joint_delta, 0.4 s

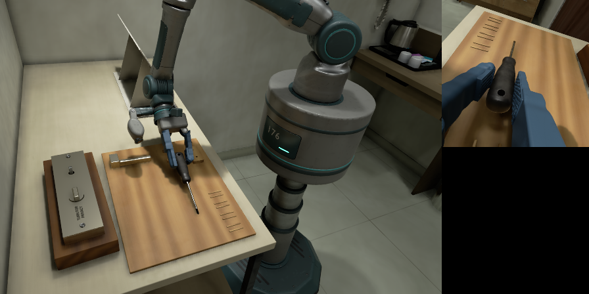R joints 38 62 106 62 60 13, 481 -108 62, 23 79 -57, 96 -28 0, 31. Torso joints 302. Base. Camera 881 483 658, -56 -58 -59, -77 63 11

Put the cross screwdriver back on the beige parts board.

R499535481509484483491 B500500500
